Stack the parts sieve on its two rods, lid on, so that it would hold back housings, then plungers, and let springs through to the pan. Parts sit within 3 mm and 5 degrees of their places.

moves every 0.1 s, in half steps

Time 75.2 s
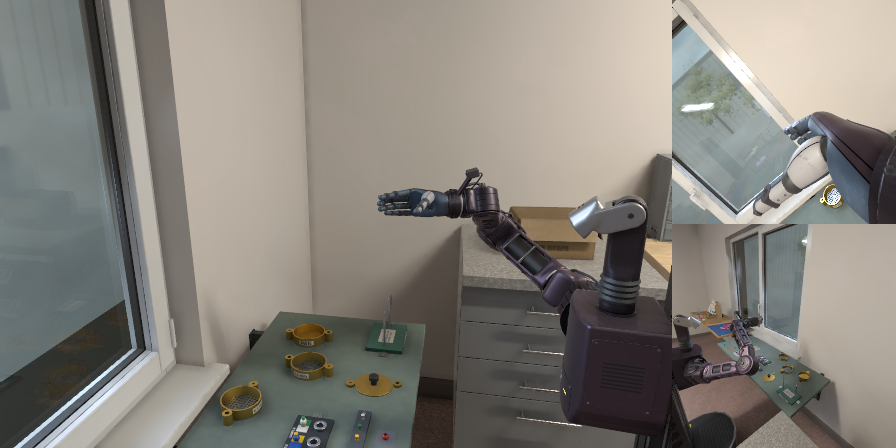C516 R536566508426506433433491573081t513490603i518589604m503590605r489590602l476588586e610601571

R500500497
R500498497
R500492497e501492501
R500482497e501484501
R501474496e501476501
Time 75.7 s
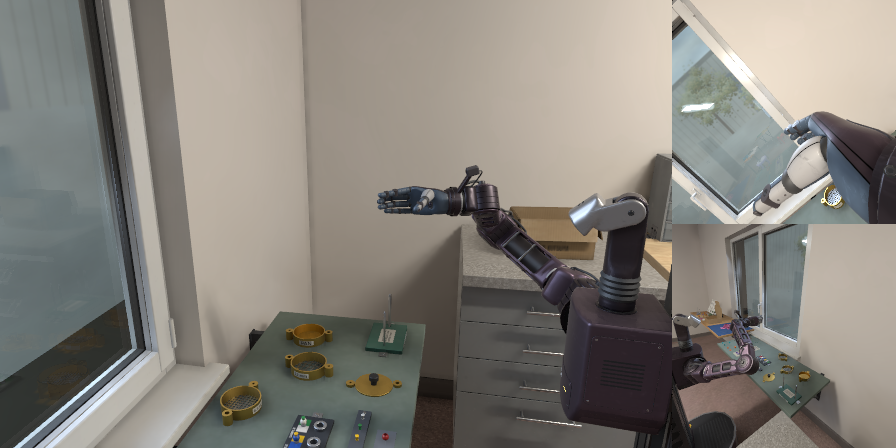C516 R536564508426506433433491573081t513490603i518589604m503590605r489590602l476588586e610600571

R501468496e501470501
R501460499e501462501
R501454499e501456501
R500448497e501452499
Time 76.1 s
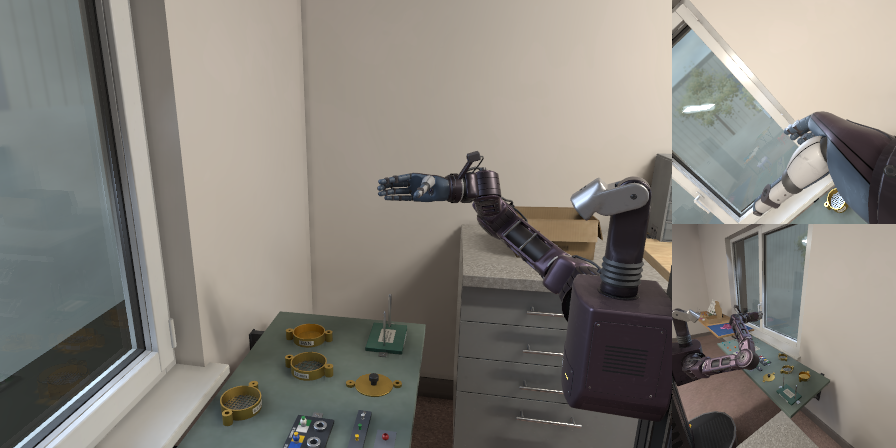C516 R536556508426506433433491573081t513490603i518589604m503590605r489590602l476588586e610592571

R500448497e500454497
R500454497e500458500
R500454497e501456501
R500456497e501456501
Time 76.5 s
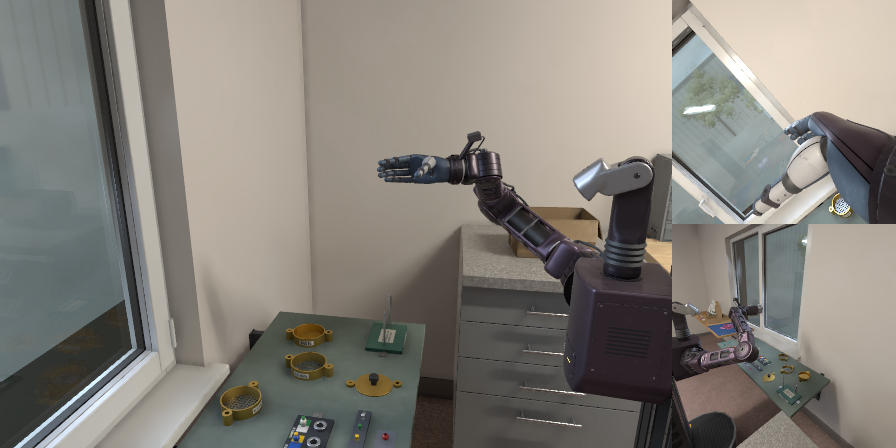C516 R536546508426506433433491573081t513490603i518589604m503590605r489590602l476588586e610582570

R500456497e501458501
R500456497e501458501
R500454497e501456501
R501454496e501456501
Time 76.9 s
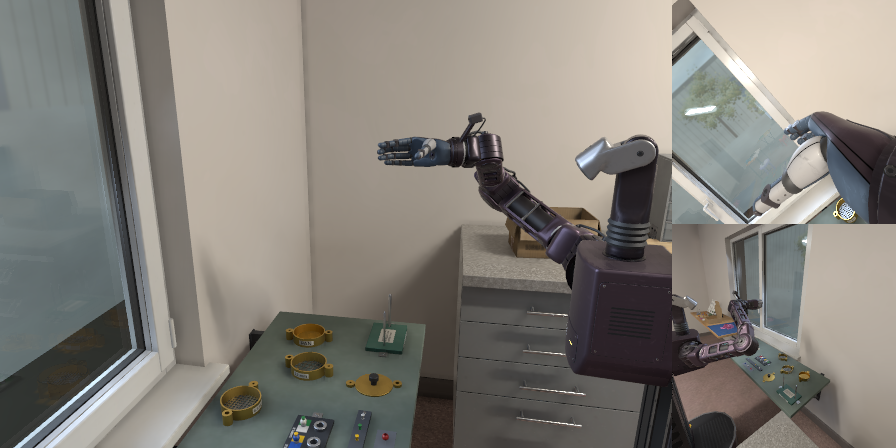C516 R536536508426506433433491573081t513490603i518589604m503590605r489590602l476588586e610572570

R501456496e501458501
R500460497e501460501
R500456497e501458501
R500456497e501458501
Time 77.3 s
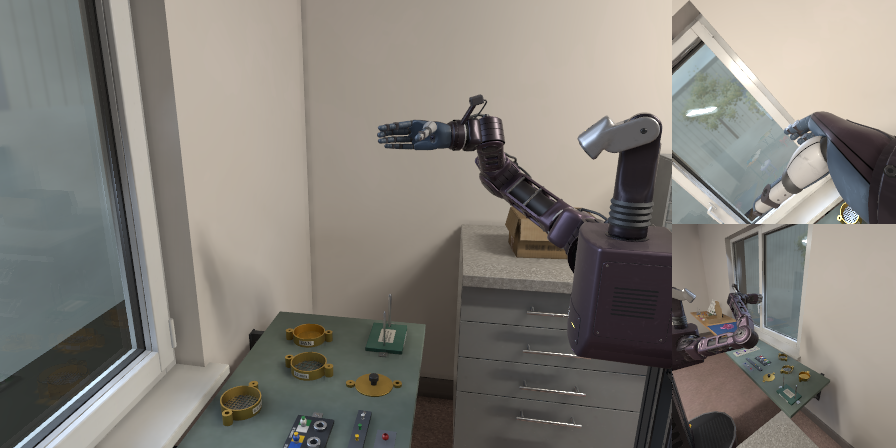C516 R536529508426506433433491573081t513490603i518589604m503590605r489590602l476588586e610563570

R501454496e501458501
R500458497e501460501
R501460499e503460503
R501458499e503458503
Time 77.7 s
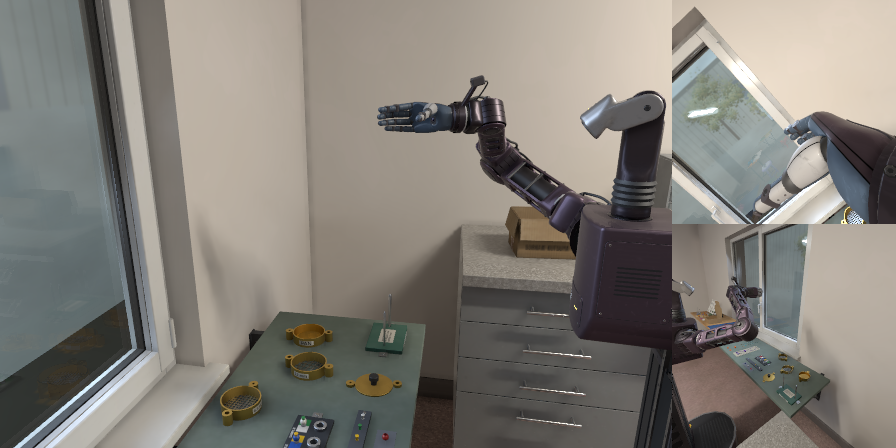C516 R536519508426506433433491573081t513490603i518589604m503590605r489590602l476588586e610554570

R501452496e501454501
R501452496e501454499
R500458497e503458500
R500460497e501462501
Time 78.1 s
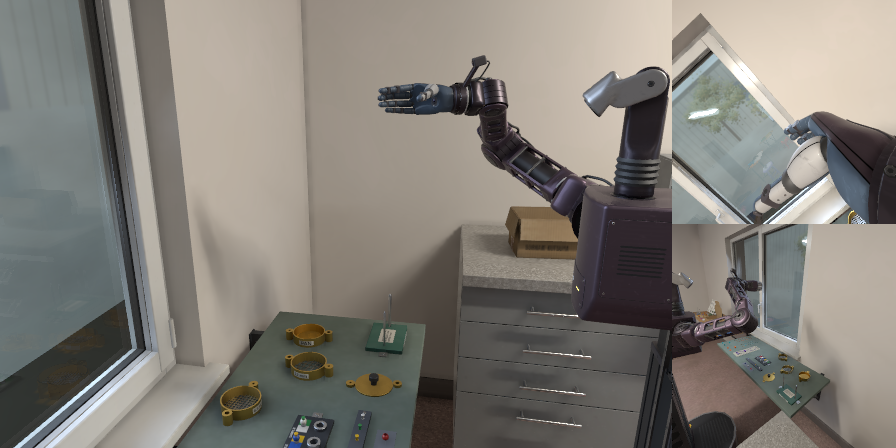C516 R536510508426506433433491573081t513490603i518589604m503590605r489590602l476588586e610545570

R500460497e501460501
R500458497e501458501
R501454496e501456501
R501454496e500456500
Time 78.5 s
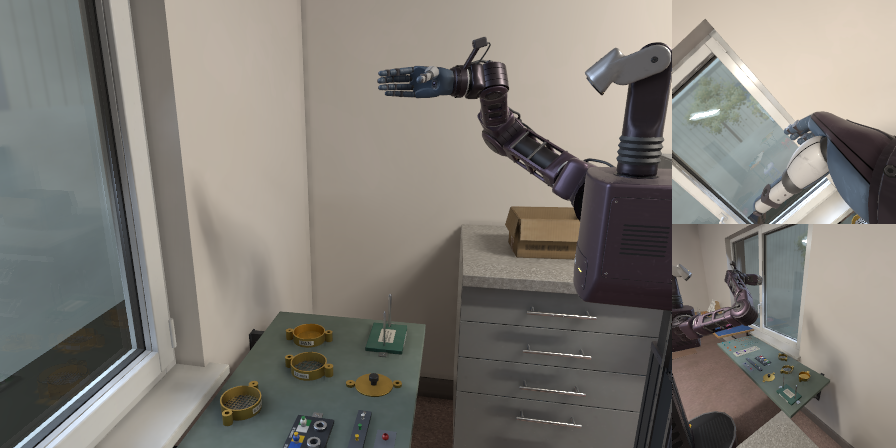C516 R536500508426506433433491573081t513490603i518589604m503590605r489590602l476588586e610536570

R501454496e501456501
R500456497e501456501
R500458497e503458503
R500466497e503462503
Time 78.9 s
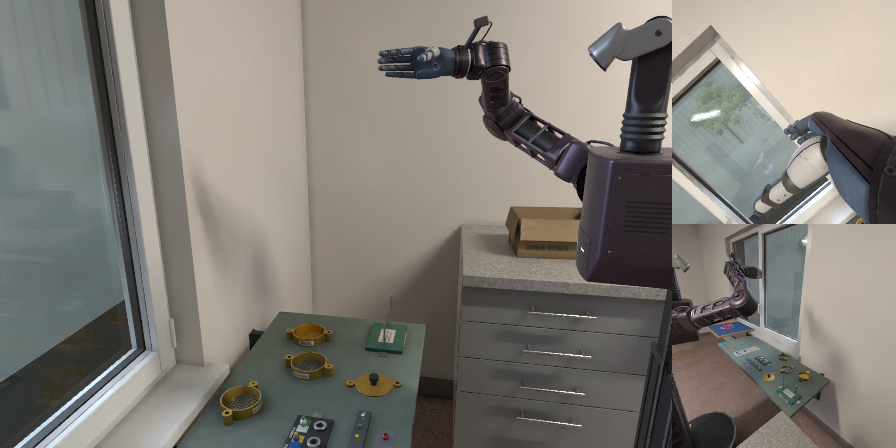C516 R536490508426506433433491573081t513490603i518589604m503590605r489590602l476588586e610526570

R500474497e503470503
R501482496e503482503
hold
R500496497
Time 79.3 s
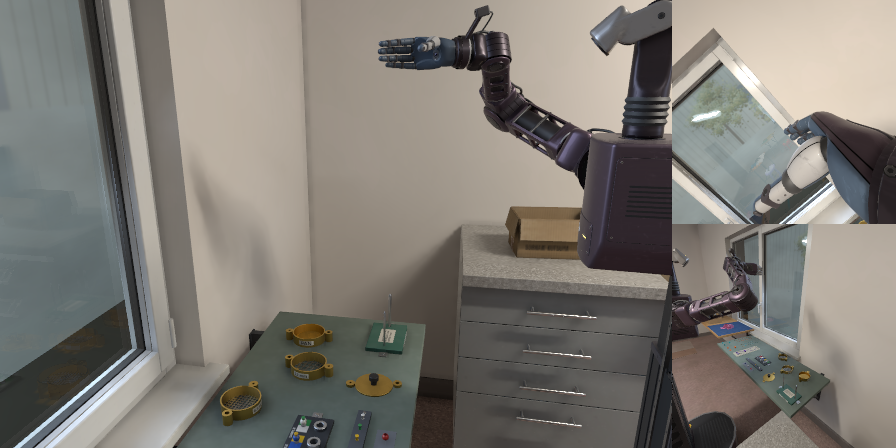C516 R536487508426506433433491573081t513490603i518589604m503590605r489590602l476588586e610522571

hold
hold
hold
B503499503
B511498510
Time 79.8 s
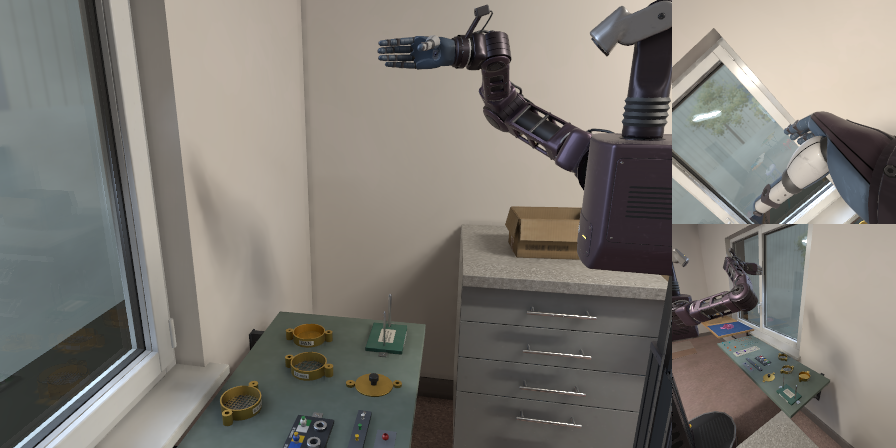C516 R536486508426506432432491573081t513490603i518589604m503590605r489590602l476588586e609522571

B522496519
B533494529
B543491538
B551490545
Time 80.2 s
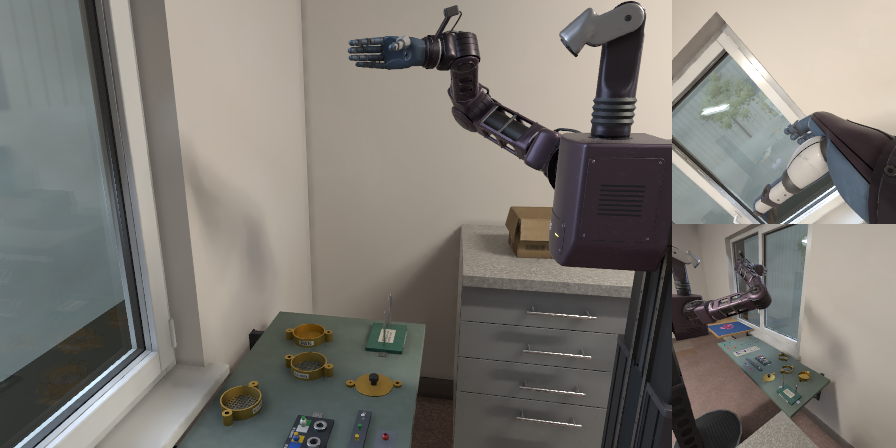C516 R518486505433506426426491566081t513490603i518589604m503590605r489590602l476588586e589522574

B557490550
B562490554
B564489556
B565489558
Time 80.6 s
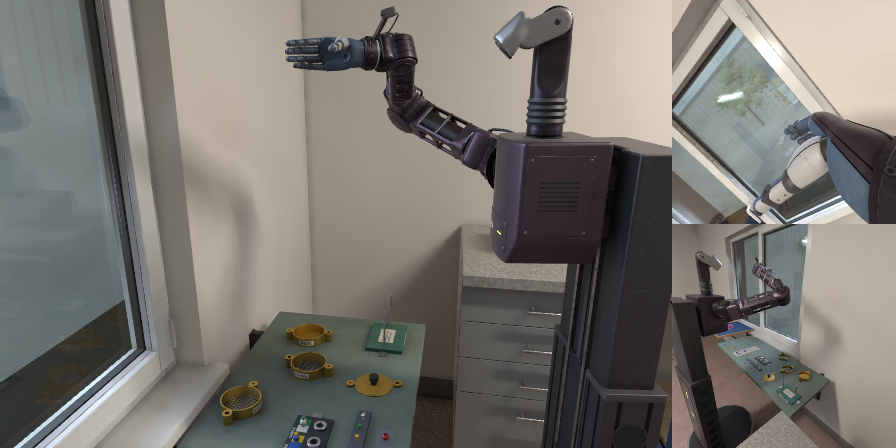C516 R492486497444506417417491556081t513490603i518589604m503590605r489590602l476588586e549522575

B563489557
B559490552
B554491547
B548492542
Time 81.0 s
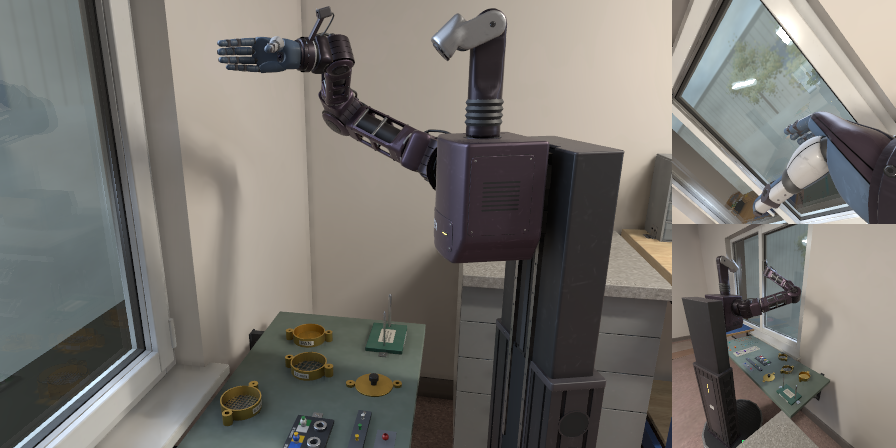C516 R461487482459506409409491540081t513490603i518589604m503590605r489590602l476588586e509522569

B538493534
B528494525
B517496516
hold
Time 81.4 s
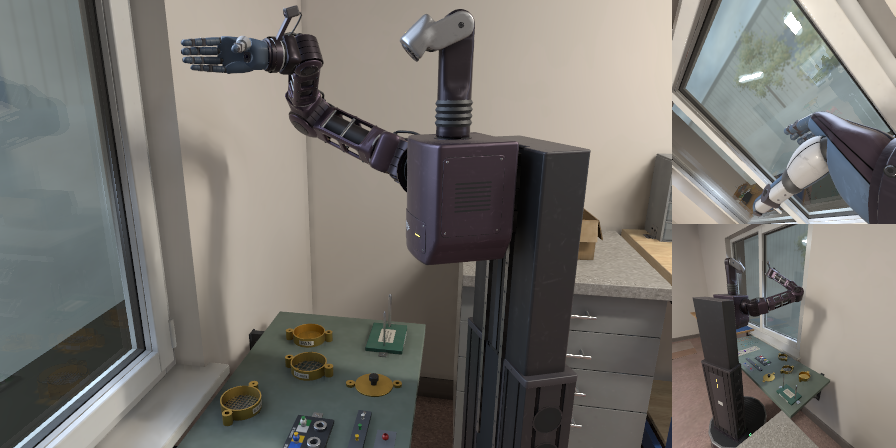C516 R450487475465506406406491534081t513490603i518589604m503590605r489590602l476588586e489522565

hold
hold
hold
hold
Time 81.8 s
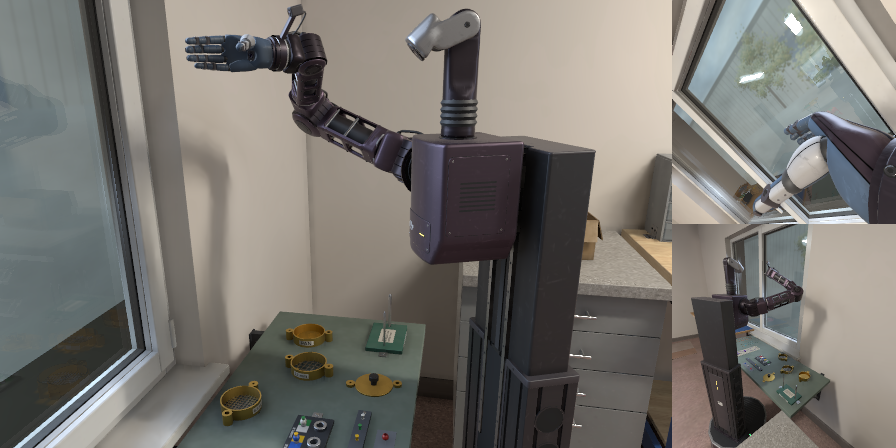C516 R453486475465506407407491534081t513490603i518589604m503590605r489590602l476588586e489522564

hold
hold
hold
R504500499t500501500i500499500m500499500r500499500l500499500
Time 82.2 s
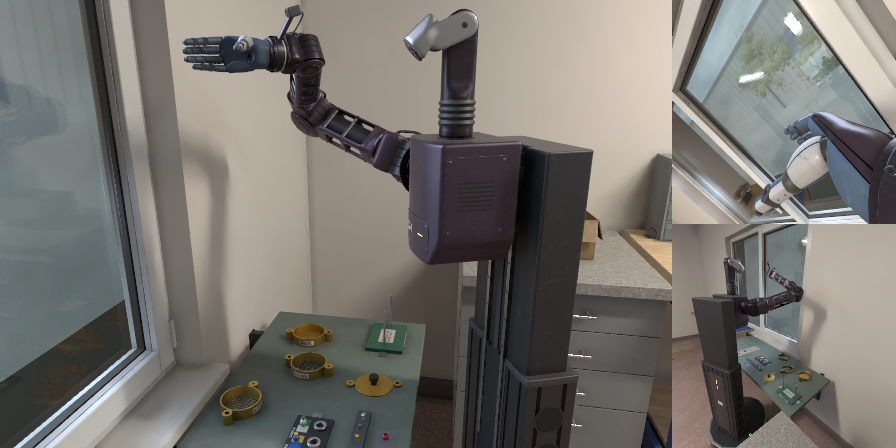C516 R452487475465506406407491534081t513490603i518589604m503590605r489590602l476588586e489522564

R504512504t500512501i500488501m500488500r500488500l500491504
R504528516501498499500t500511501i500486501
R504550535503492497500t500514500i500487500m500488500r500489500l500492504
R504570550507486496500t500512500i500489500m500488500r500489500l501485503
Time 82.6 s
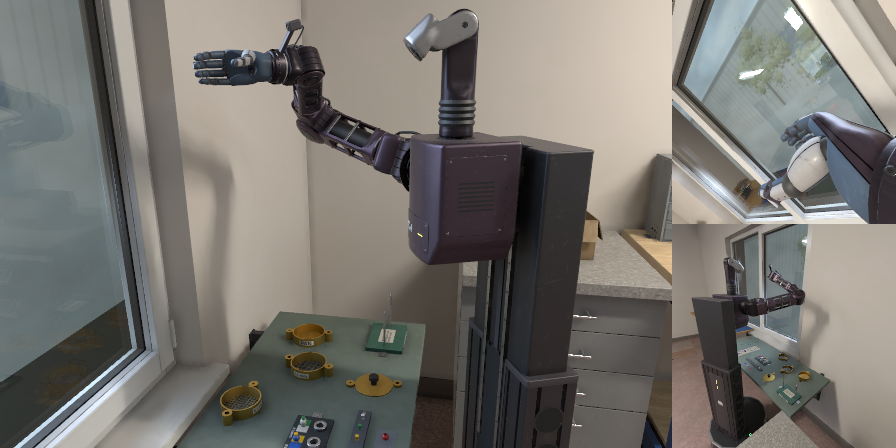C516 R452493479467507406406492532062t513502604i518575605m503578605r490578602l476579590e491527570

R501582555513480493500t500513500i500488500m500488500r500488500l501483502
R498584552517472492500t500513500i500488500m500488500r500488500
R498578547520468492500t500512500i500488500m500488500r500488500l500490500
R497574542520466492500t500510500i500495500m500489500r500489500l500496500
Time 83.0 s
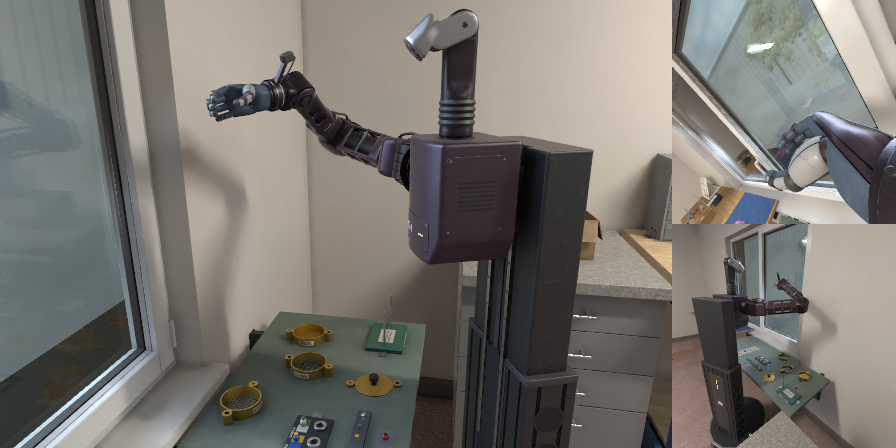C516 R452512492489521403401495510028t513519605i518558605m503560606r490561602l477560592e504537583

R495572541520468492500t500502500i500495500m500495500r500494500l500496500
R495574541521468493500t500503500m500497500r500497500
R497574540523466495500t501506498i500495499m500498499
R501574538523466497500t500502500i500499500m500499500r500499500
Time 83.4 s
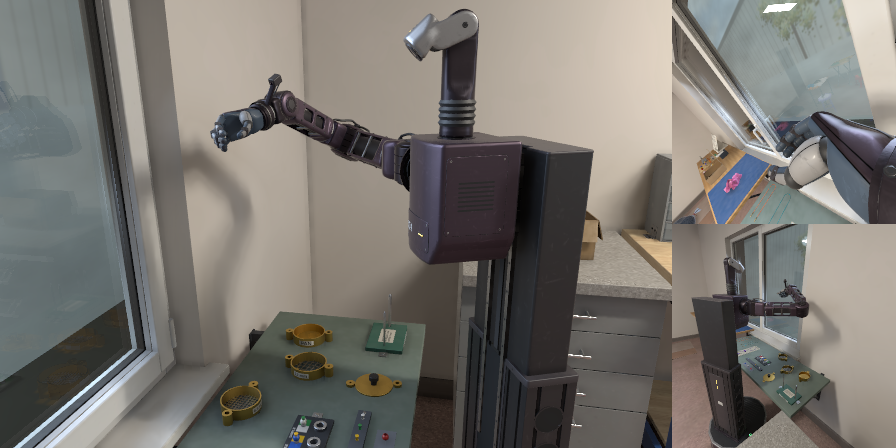C516 R451528501513535407401500487017t513525604i518554605m503555605r490556602l477558592e512542588

R502574537521466499500t500507498i500496499m500497499
R504574535521466499500t500497501i500501500m500501500
R504574535523466500500t500498501m500501500
R505574534524466502500m500501500e492508497
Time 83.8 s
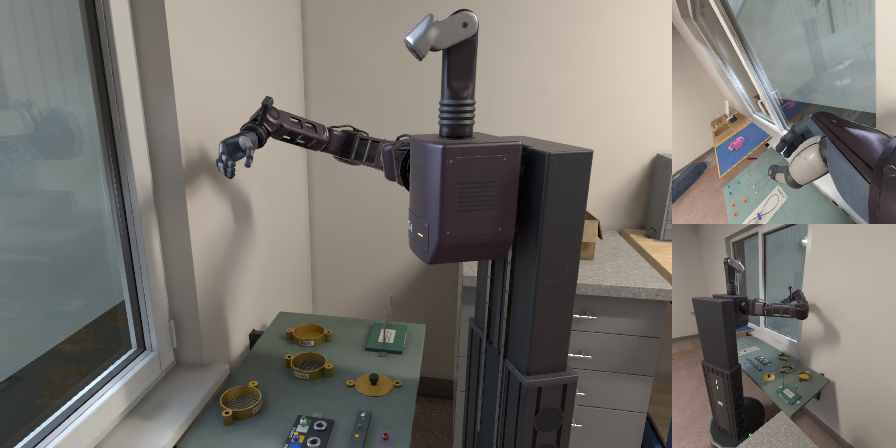C516 R452543509531546417406504466018t513524604i518554605m503555605r490556602l477558592e512546588

R505574534523466503500e489506497
R505574534521466505500
R508576534523466506500
R509576533523468506500
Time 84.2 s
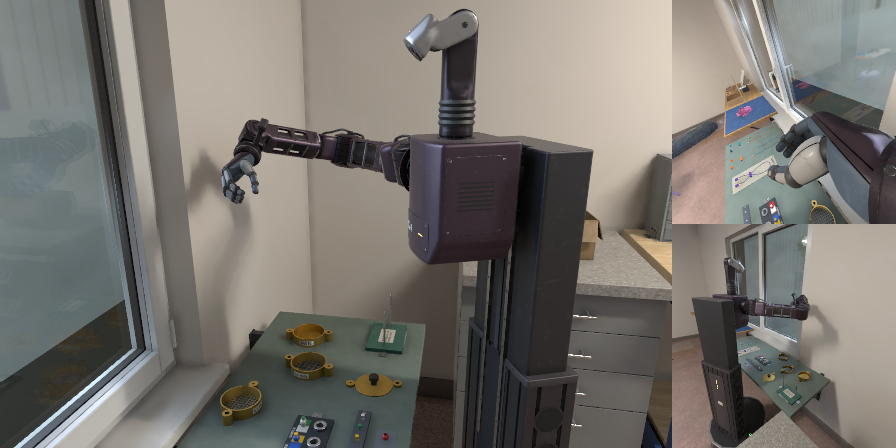C516 R454561518550561438418509443019t513523605i518555605m503555605r490556602l477558592e510548587

R511576534523468506500
R514576534521468507500
R514578534520466509500
R515576533521466510500
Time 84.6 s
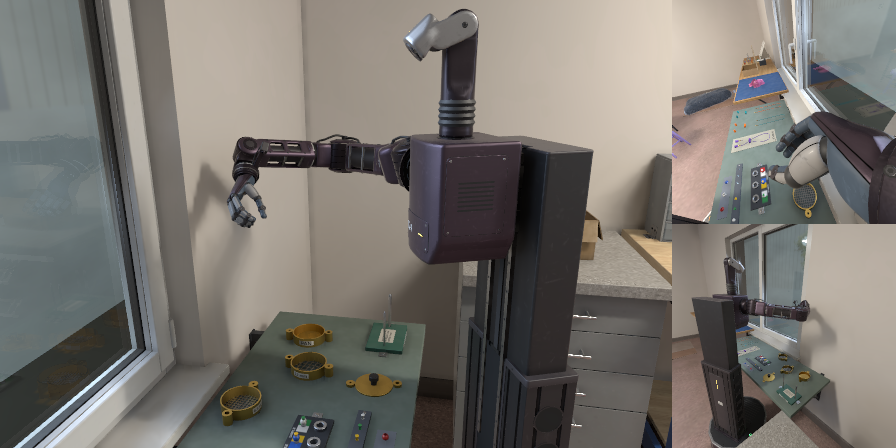C516 R457578527558571460433514427019t513523605i518555605m503555605r490556602l477558592e508551586

R517576534520468512500
R519576534518468513500e500502500
R521576536518468513500e500500500
R522576537518468513500e500504500
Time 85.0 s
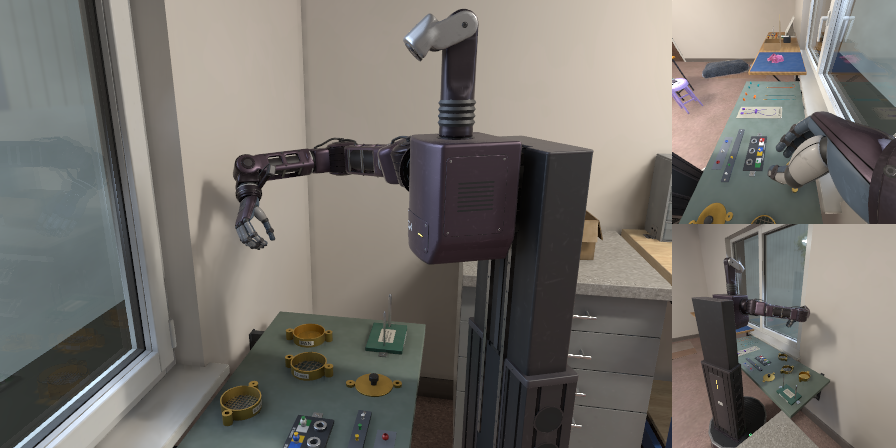C516 R460595536558580484451519415019t513523605i518555605m503555605r490556602l477558592e507552585

R524578539517468514500e504510501
R524576539515468516500e510508504
R525578540514466517500
R526578541514466517500
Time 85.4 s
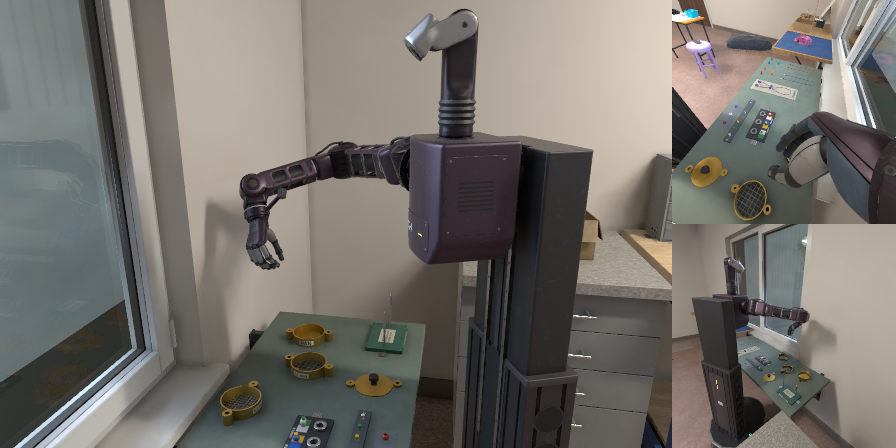C516 R465612545549587506470524408019t513523605i518555605m503555605r490556602l477558592e508554586

R528578543514468517500
R528578543512468519500
R529578544510468519500
R530578546508468520500
